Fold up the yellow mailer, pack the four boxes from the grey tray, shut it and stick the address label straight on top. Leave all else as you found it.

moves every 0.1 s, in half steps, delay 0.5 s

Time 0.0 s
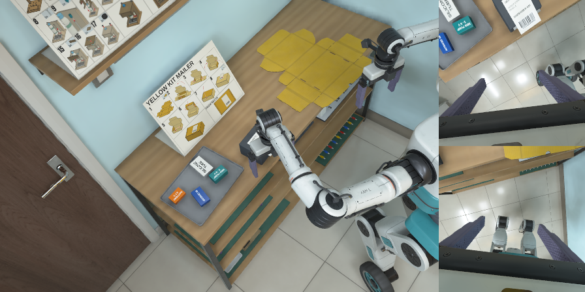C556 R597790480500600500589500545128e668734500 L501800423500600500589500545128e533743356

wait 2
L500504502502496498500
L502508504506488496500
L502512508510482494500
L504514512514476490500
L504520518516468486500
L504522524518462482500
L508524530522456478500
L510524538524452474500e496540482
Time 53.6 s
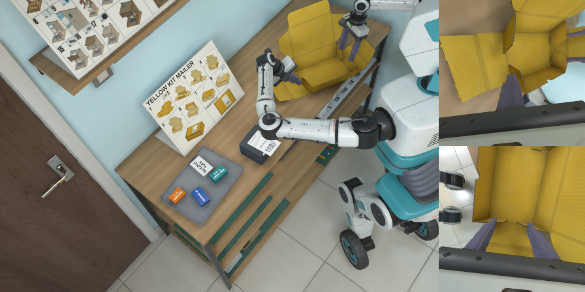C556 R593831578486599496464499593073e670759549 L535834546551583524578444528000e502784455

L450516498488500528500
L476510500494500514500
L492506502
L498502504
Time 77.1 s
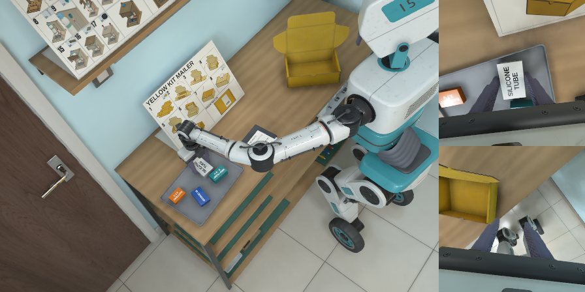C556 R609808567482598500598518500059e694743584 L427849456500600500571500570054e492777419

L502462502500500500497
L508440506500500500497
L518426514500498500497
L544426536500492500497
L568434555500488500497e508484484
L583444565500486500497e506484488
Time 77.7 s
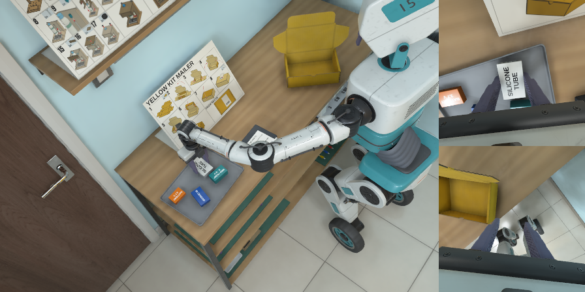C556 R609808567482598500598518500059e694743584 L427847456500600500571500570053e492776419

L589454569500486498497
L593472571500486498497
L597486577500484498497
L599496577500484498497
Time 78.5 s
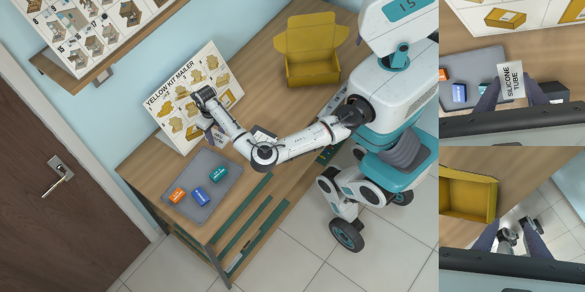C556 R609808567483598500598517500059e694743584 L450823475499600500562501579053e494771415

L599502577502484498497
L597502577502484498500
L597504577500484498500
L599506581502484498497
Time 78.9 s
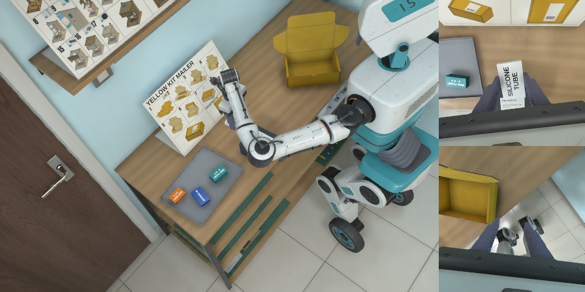C556 R609808567483598500598517500059e694743584 L471822491499600500551501586053e492771421

L603512581502484498497e501486598
L603514579500484498500e507484600
L599514579500484498497e515488604
L599512579502484498497e523494604
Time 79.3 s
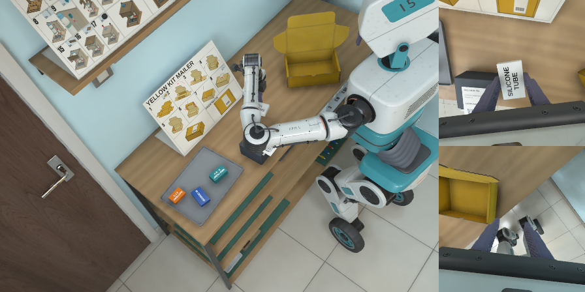C556 R609808567483598500598517500059e694743584 L492822508499600499541501591053e489767434

L597510577502484500500e533492604
L597506577502484500500e543490604
R500500500 L597504577502484500500e551494602
L595502577502484498500e557492594
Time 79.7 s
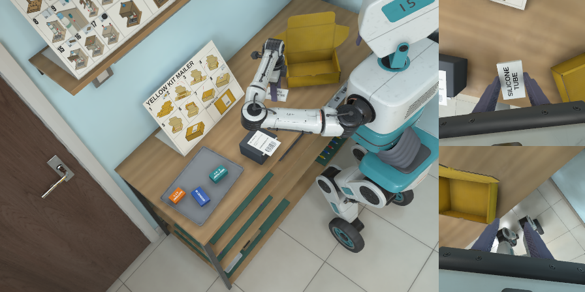C556 R609808567483598501598517500059e694743584 L513825526499600499529501596053e488764456

L595504575502484498500
L591504573502484500500
L585504569502486500500
L564502553502490500500
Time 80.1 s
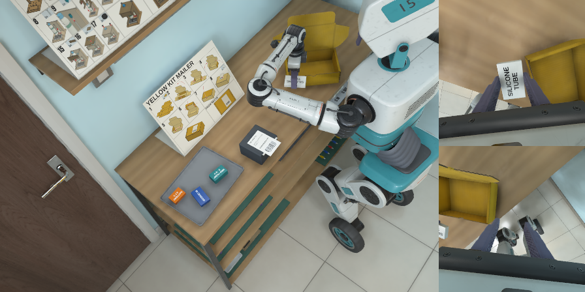C556 R609808567483598500598517500059e694743584 L535827543499600499518501598053e495762480

L540500534502494500500
L516500516
L504500504
hold
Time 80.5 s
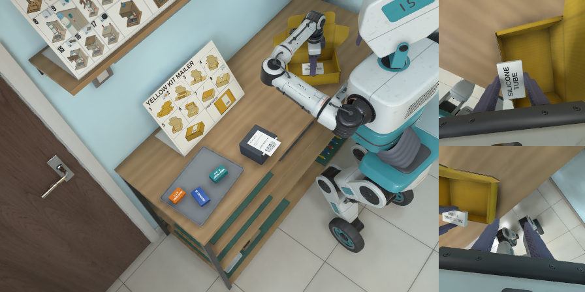C556 R609808567483598501598517500059e694743584 L555828559500600499506501600053e510761500

hold
hold
hold
hold
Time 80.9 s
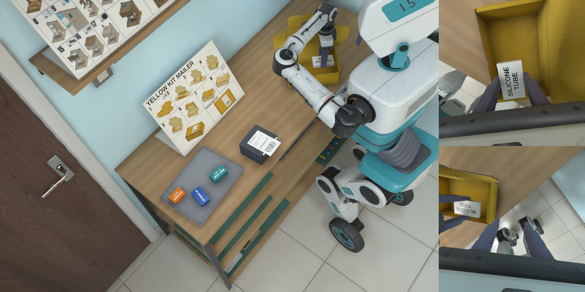C556 R609808567483598500598517500059e694743584 L565828567500600499500501600053e519761509

L498500500
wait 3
L500514498
L498530498
L498550500
L500564500e496528502
L502570500e498528502
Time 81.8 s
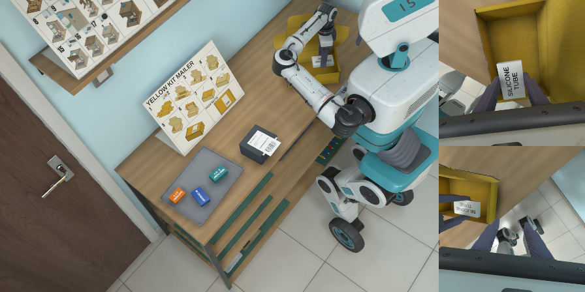C556 R609808567482598500598518500059e694743584 L565828567500600500500500600053e519762508

L500564500502500500500
L500546500
L498528500500500500510
L500512500
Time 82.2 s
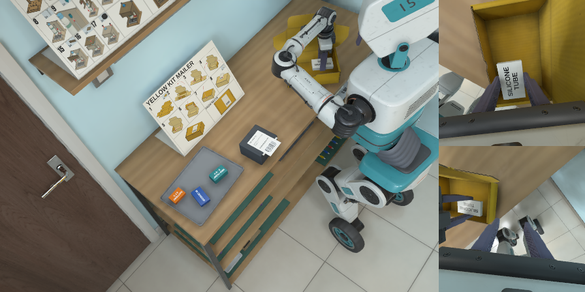C556 R609808567482598500598518500059e694743584 L565834567500600499500501600053e518765509

hold
hold
hold
L500500500
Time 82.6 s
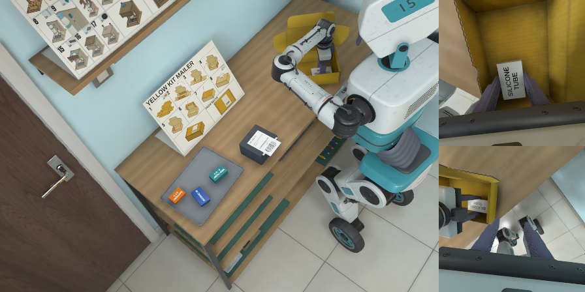C556 R609808567482598500598518500059e694743584 L565847567500600500500500600053e518771509

hold
hold
L500482500
L500458500
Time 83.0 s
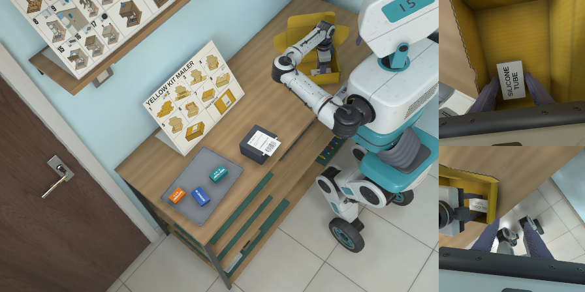C556 R609808567482598500598518500059e694743584 L565849567500600500500500600063e518772509

L500424502
L496404498
L484412486500498502500e492448484
L468434470498494504500
L438462447496490506500
L413486427494488508500
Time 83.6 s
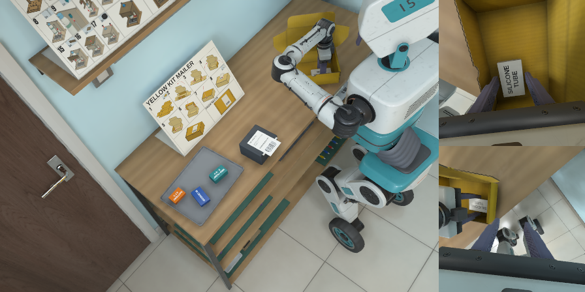C556 R609808567482598500598518500059e694743584 L565845567500600500500500600063e518770509

L397498413494486510500
L393498409494484512500e437488415
L393498409494484512500e445486410
L395498409492486512500
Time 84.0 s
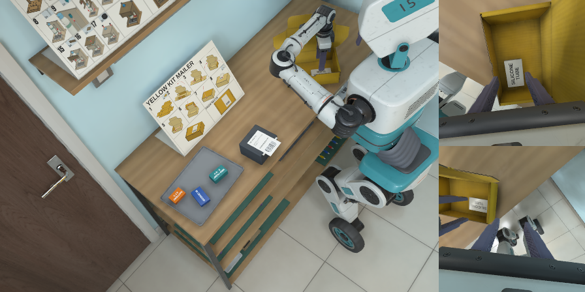C556 R609808567482598500598518500059e694743584 L561827564498600500498500600063e516760505

L393498407492486512500
L393496407492484512500
L393494407492484512500
L393492409494486512500e479502396
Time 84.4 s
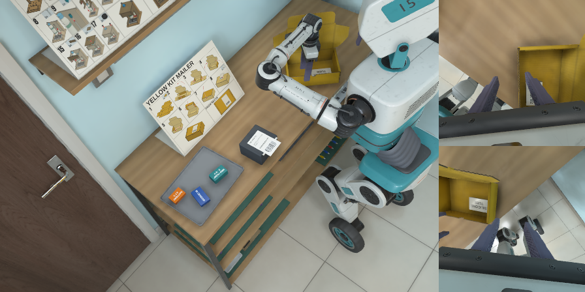C556 R609808567482598500598518500059e694743584 L541824546492600496488503599063e502758489

L393494409494486512500e487504400
L393498407492484512500e493512404
L393500407492484514500
L393500409494486514500
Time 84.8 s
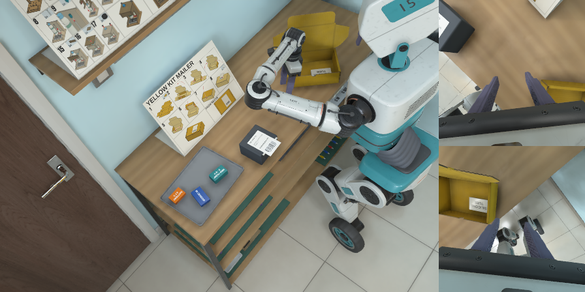C556 R609808567482598500598518500059e694743584 L518824526484598491476505597063e492758467

L393500409494486512500
L393500407492484512500
L393500407492484514500
L393500407494486514496e517518442
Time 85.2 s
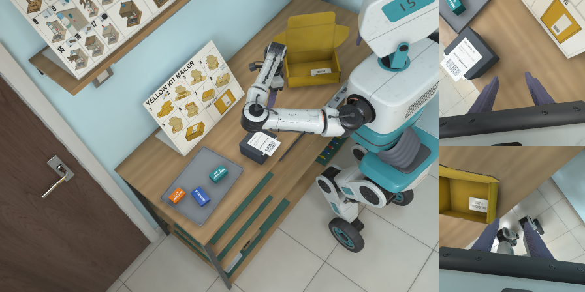C556 R609808567482598500598518500059e694743584 L495822506478596485465507593063e489759445

L393502407494486514500e520516444
L393504409494486514500
L393512409494484512500
L393518409494484512500
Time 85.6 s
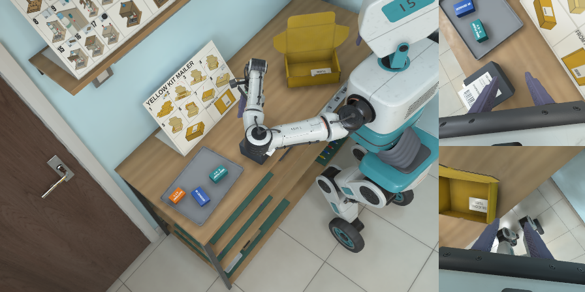C556 R609808567482598500598518500059e694743584 L473822486472593478454507589063e491765426

L395524409492486514500
L395526411494486514500
L395526411494486514500
L395526411494488514500
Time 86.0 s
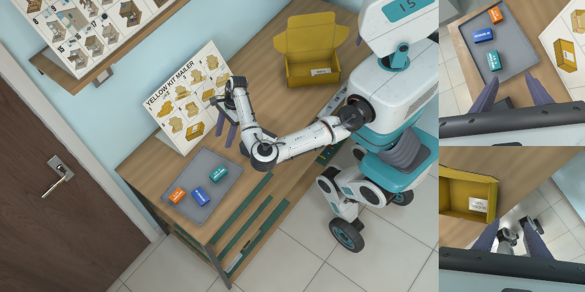C556 R609808567482598500598518500059e694743584 L450823466466590471444506583063e495770414

L399526413494488514500e494498516
L405524421494488512500e486494528
L427514441496492510500e488496526
L454510462496496508500
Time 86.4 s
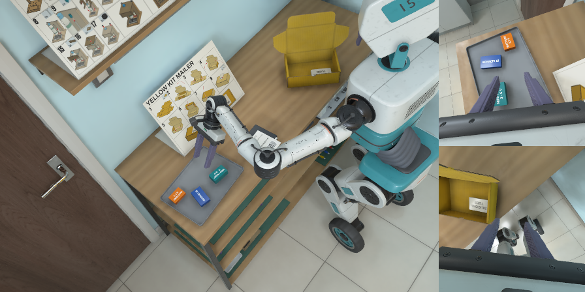C556 R609808567482598500598518500059e694743584 L428828446464585463434505575059e496773410

L476502484498498506500
hold
L498500502
hold
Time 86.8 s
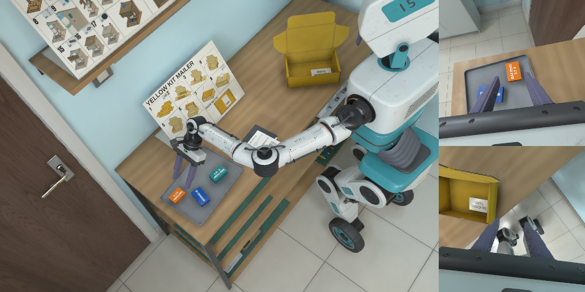C556 R609808567482598501598518500059e694743584 L407833427461581456427502568059e495773414

hold
hold
L500512498
L500526498500500500503
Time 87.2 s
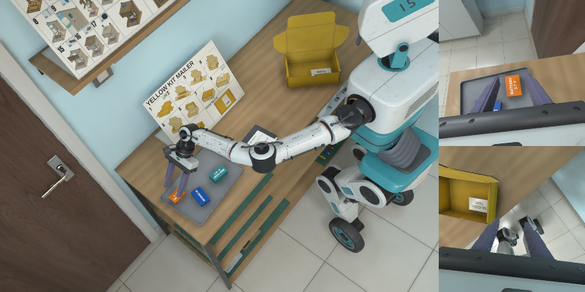C556 R609808567482598500598518500059e694743584 L401834422460579454425500566059e493773416

L500542498
L500548500
L500542500
L500532500
hold
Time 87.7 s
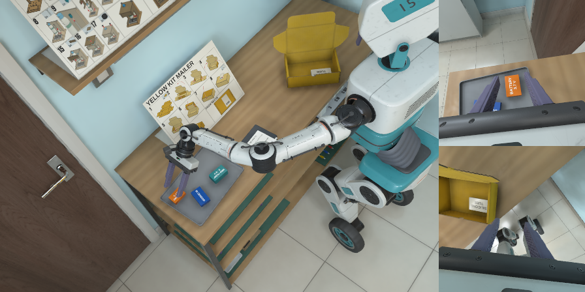C556 R609808567482598500598518500059e694743584 L401835422459579454425500566059e493773416

L500506500
hold
L500500500500500500476
hold
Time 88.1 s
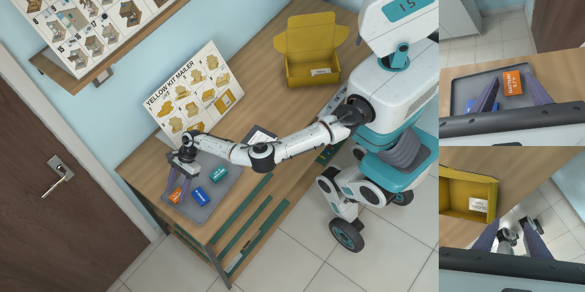C556 R609808567482598500598518500059e694743584 L401845422459579454425500566062e493775417

hold
hold
hold
hold
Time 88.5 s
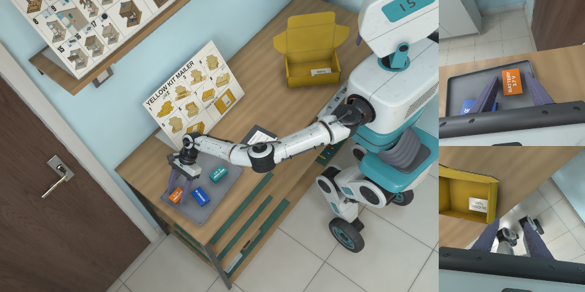C556 R609808567482598500598518500059e694743584 L401847422459579454425500566062e493776418

hold
L502500498500500500496
hold
L500500500
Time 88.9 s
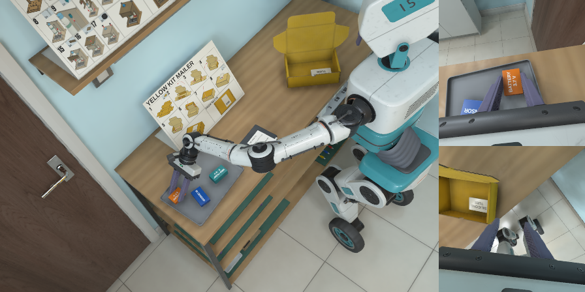C556 R609808567482598500598518500059e694743584 L401847422459579454425500566041e493775418

hold
L500490500
L500472500
L506450506
L516434518500502500500
L536438540500506500500
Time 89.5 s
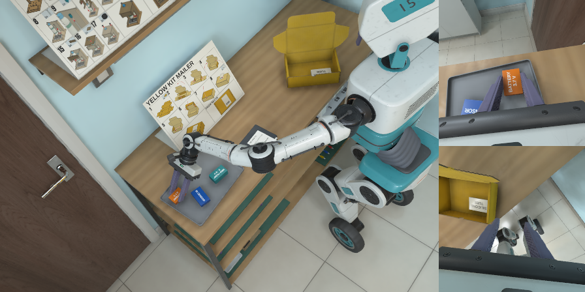C556 R609808567482598500598518500059e694743584 L402847422459579454425500566041e493776417

L563456563500510500500
L579472581498514500500
L587480587498516498500
L589482589500514498500
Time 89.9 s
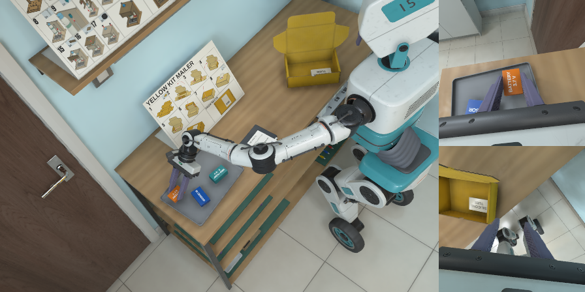C556 R609808567482598500598518500059e694743584 L402841422459579454425500566041e493775416

L587482591500514498500e498488508
L587482591500514498500e492484518
L589482591500514498500e488484524
L589484589500514498500e484482536
